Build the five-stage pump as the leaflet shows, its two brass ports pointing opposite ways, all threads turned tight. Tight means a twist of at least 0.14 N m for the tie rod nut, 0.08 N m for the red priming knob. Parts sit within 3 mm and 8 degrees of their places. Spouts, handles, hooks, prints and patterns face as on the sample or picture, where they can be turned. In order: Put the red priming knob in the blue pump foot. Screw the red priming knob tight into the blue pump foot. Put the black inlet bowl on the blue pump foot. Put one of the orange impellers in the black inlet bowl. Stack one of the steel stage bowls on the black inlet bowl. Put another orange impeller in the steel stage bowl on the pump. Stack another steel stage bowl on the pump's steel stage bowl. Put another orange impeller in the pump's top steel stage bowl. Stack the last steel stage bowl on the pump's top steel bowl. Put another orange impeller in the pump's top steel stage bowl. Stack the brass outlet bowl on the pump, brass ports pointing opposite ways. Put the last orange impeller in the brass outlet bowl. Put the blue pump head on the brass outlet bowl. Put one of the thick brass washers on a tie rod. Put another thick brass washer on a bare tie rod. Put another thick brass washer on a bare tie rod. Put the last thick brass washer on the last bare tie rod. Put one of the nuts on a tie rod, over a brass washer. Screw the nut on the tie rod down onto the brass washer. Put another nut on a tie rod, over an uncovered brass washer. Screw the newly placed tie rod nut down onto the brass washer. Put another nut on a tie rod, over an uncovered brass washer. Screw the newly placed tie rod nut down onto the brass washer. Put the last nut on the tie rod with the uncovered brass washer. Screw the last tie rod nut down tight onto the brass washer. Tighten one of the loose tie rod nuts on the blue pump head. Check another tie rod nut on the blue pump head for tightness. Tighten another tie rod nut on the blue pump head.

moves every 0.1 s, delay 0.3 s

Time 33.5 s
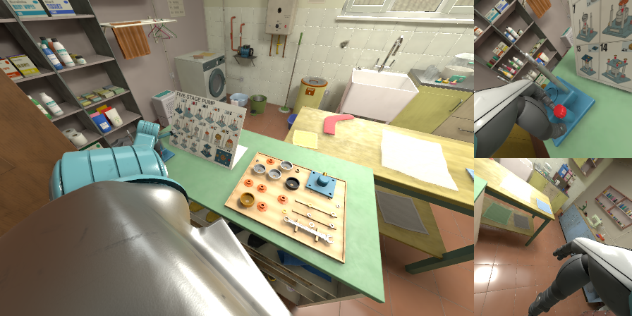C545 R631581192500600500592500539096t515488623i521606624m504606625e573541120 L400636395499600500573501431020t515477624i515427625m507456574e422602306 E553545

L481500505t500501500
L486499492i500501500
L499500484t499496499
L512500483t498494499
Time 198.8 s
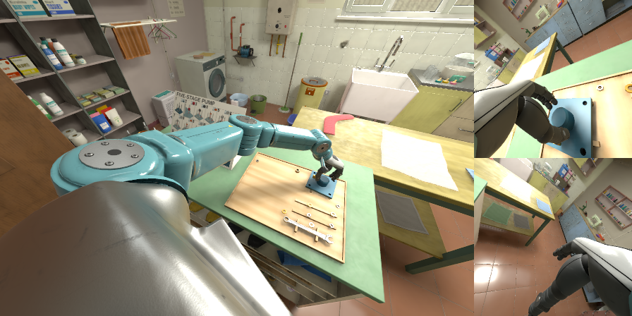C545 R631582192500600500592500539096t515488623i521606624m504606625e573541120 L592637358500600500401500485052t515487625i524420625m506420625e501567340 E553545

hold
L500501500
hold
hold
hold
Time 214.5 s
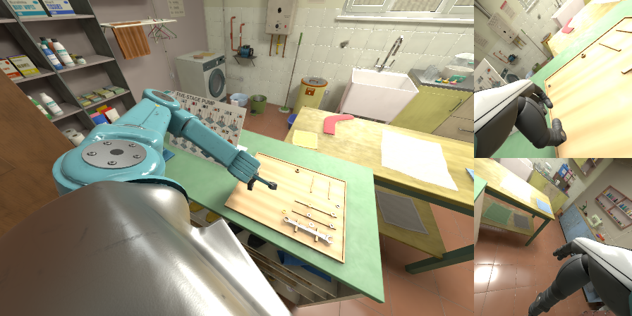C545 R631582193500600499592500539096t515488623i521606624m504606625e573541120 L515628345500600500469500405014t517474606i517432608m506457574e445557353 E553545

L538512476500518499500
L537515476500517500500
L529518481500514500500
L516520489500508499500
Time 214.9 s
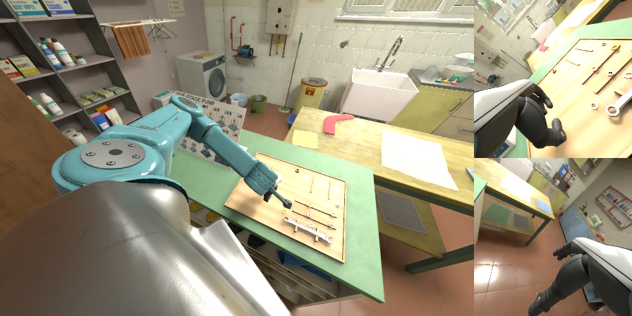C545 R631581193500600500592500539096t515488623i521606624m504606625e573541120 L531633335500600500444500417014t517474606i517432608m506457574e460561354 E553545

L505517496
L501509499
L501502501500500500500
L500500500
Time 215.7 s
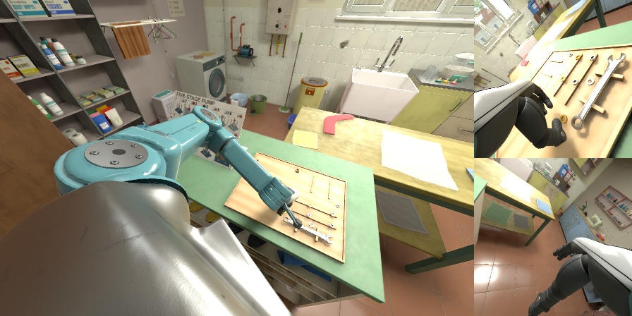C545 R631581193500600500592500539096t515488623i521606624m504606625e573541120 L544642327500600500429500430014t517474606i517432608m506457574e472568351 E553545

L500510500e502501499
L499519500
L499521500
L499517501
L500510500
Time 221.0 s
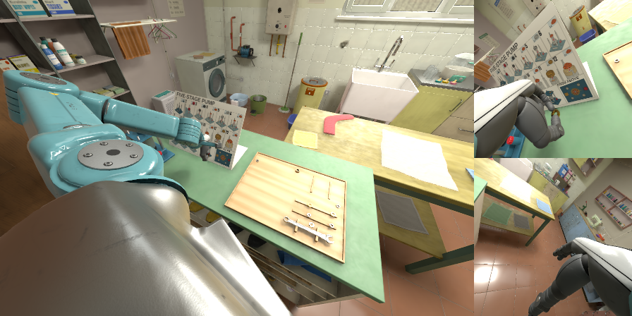C545 R631581193500600500592500539096t515488623i521606624m504606625e573541120 L463618375500600500505500400004t518468607i518441608m506456563e402537327 E553545

L452489528501486500500e494498490
L452490528500486500500e497500495
L452490529500485501500e498500497
L452490529500485501500
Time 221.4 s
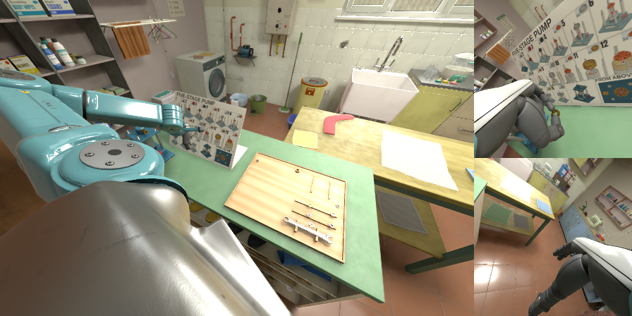C545 R631581193500600500592500539096t515488623i521606624m504606625e573541120 L442614387500600499526499403004t518468607i518441608m506456563e398533320 E553545

L453490528501486500500
L452490528501486500500
L452490528500486501500
L452490529500485501500
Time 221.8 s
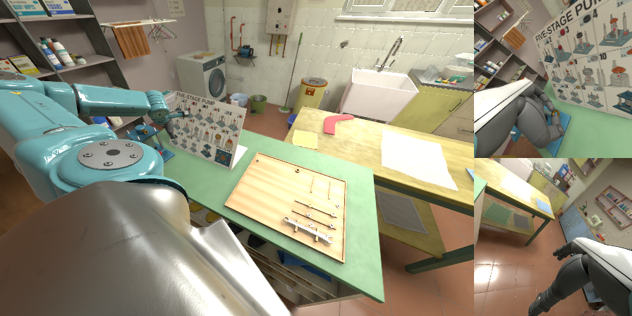C545 R631582193500600500592500539096t515488623i521606624m504606625e573541120 L422610399500600499546499411004t518468607i518441608m506456563e397533319 E553545

L453490528501485501500
L454490528501486501500
L459495524500488501500
L468503519500490501500
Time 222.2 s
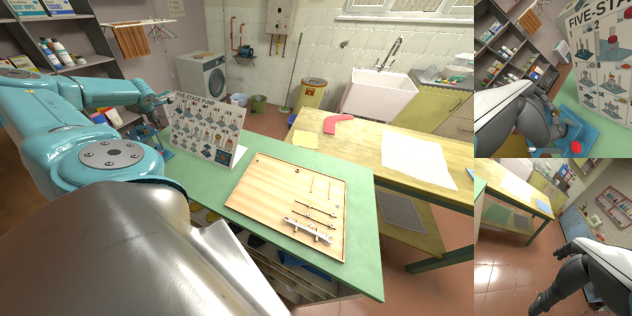C545 R631582193500600500592500539096t515488623i521606624m504606625e573541120 L401606411501600499564499423004t518468607i518441608m506456563e400535324 E553545

L479510513501494501500
L491513507
L498511502
hold
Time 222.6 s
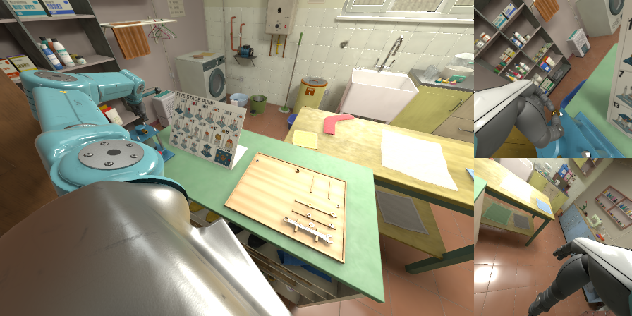C545 R631582193500600500592500539096t515488623i521606624m504606625e573541120 L384604421501600499577499436004t518468607i518441608m506456563e408539334 E553545

hold
L500501500
hold
L500500500
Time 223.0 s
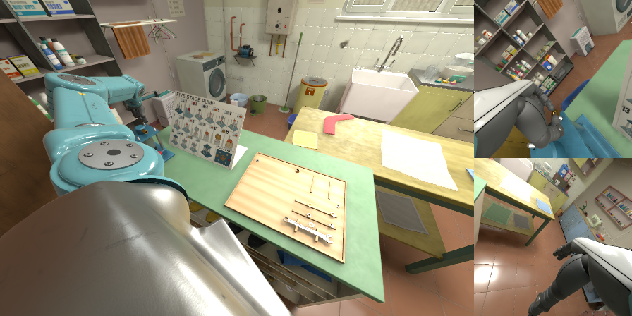C545 R631582193500600500592500539096t515488623i521606624m504606625e573541120 L382608423500600500578500437004t518468607i518441608m506456563e411541336 E553545

hold
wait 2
L499499499
L498498497
hold
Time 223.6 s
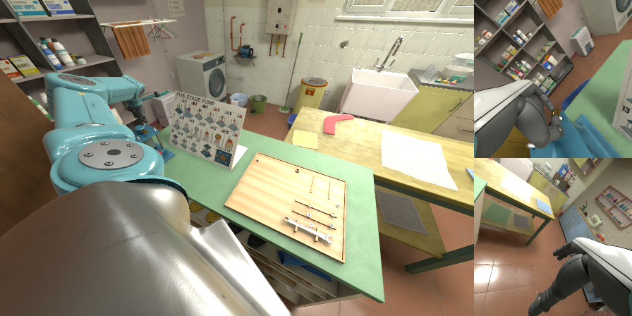C545 R631582193500600500592500539096t515488623i521606624m504606625e573541120 L382608422500600500578500437004t518468607i518441608m506456563e411541336 E553545

L499499499
hold
hold
hold
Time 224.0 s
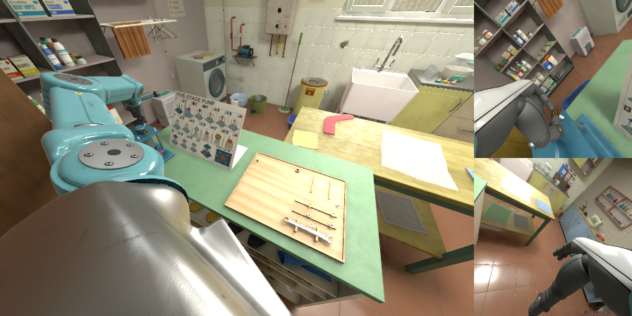C545 R631582193500600500592500539096t515488623i521606624m504606625e573541120 L381607422500600500578500437004t518468607i518441608m506456563e410541336 E553545

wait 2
L499502500
L499504500
L500505500
L500504501
hold
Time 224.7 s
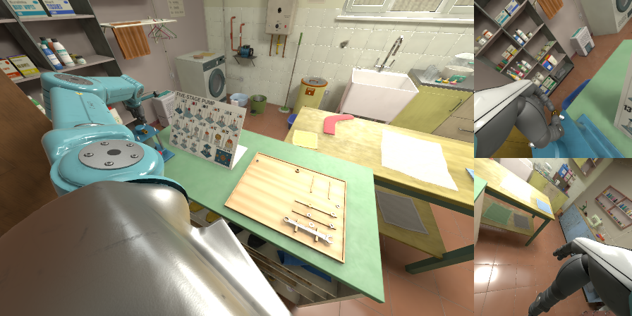C545 R631582193500600500592500539096t515488623i521606624m504606625e573541120 L381608422500600500578500437004t518468607i518441608m506456563e410541336 E553545

hold
hold
hold
hold
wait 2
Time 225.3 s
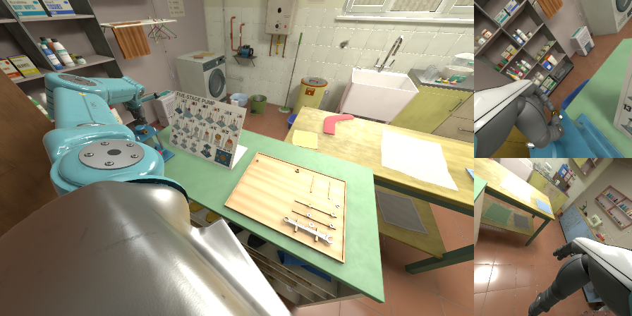C545 R631582193500600500592500539096t515488623i521606624m504606625e573541120 L381609422500600500578500437004t518468607i518441608m506456563e410541336 E553545

L500503500
L500507499
L500509500
L499509500
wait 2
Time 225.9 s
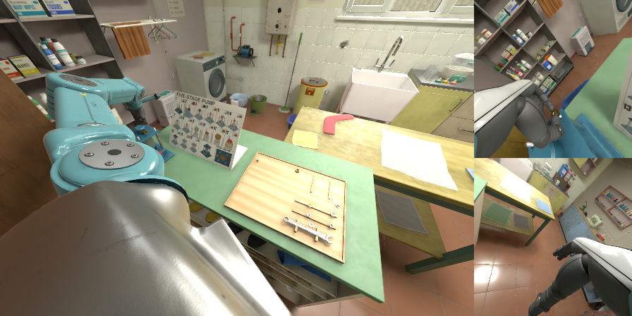C545 R631582193500600500592500539096t515488623i521606624m504606625e573541120 L381610422500600500578500437004t518468607i518441608m506456563e411541336 E553545

hold
Lt501497499i501503499
Lt500499500i500501500
Lt500501500i500499500
Lt499502500i499498500
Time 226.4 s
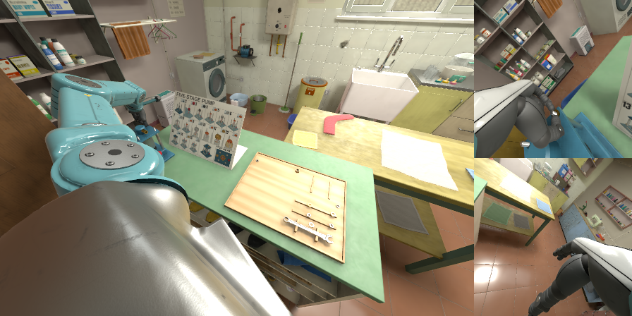C545 R631582193500600500592500539096t515488623i521606624m504606625e573541120 L381613422500600500578500437004t518468607i518441608m506456563e411542337 E553545

Lt500503500i500497500
Lt499505500i499493500m500501504
Lm500501507
Lt500502499m500501507
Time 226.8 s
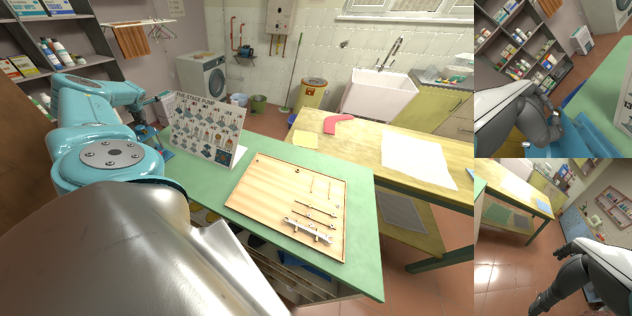C545 R631582193500600500592500539096t515488623i521606624m504606625e573541120 L381613422500600500578500437005t518468607i518440608m506456563e411542337 E553545

Lm500500506
Lm500499504
Lm500499503
hold
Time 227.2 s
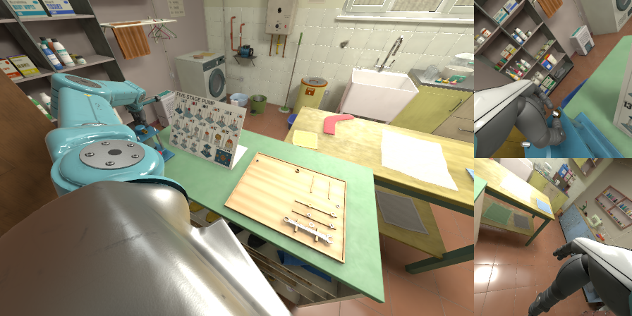C545 R631582193500600500592500539096t515488623i521606624m504606625e573541120 L381613422500600500578500437013t517473607i517434608m506457569e411542337 E553545

Lm500500501
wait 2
L503493499
L506484497499501499500
L508475496
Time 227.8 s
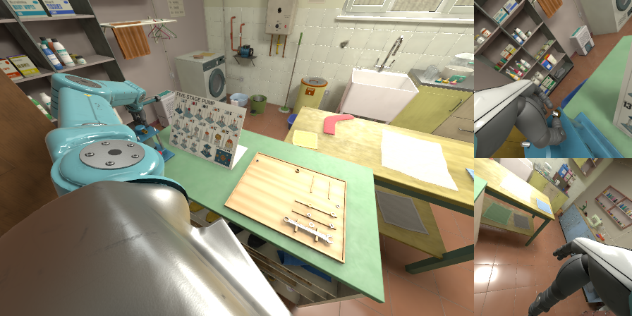C545 R631582193500600500592500539096t515488623i521606624m504606625e573541120 L381613422500600500578500437013t517473606i517433608m506456574e411542337 E553545

L510470495500502500500e487492488
L509473496e489494489
L506481497500501500500e493497492
L503490499
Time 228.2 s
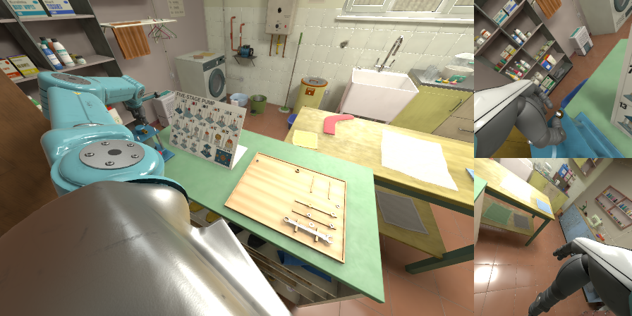C545 R631582193500600500592500539096t515488623i521606624m504606625e573541120 L383607421501600499577499436013t517473606i517433608m506456574e409540335 E553545

hold
hold
hold
Lt500501502i500499502
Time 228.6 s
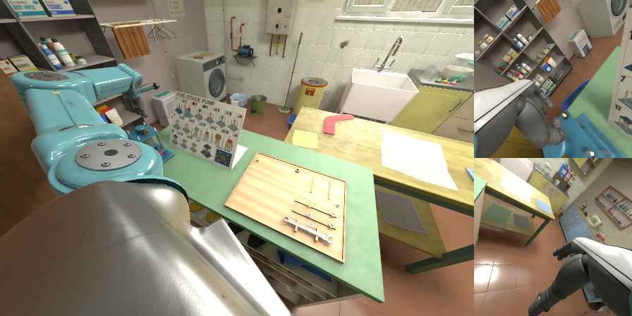C545 R631582193500600500592500539096t515488623i521606624m504606625e573541120 L386598420500600500576500435013t517473606i517433608m506456574e405538331 E553545

Lt500506509i498492510
Lt501520517i497477516
Lt501531516i498469514
Lt498532508i500474506
Lt498521501i501483499
Lt497511498
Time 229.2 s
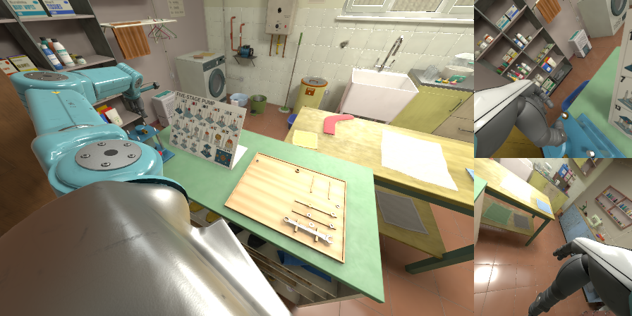C545 R631582193500600500592500539096t515488623i521606624m504606625e573541120 L386598420500600499576499435024t518479615i515424619m506456574e405538331 E553545

hold
hold
Lt500501500
L503498498500501500500t500489502i500505502
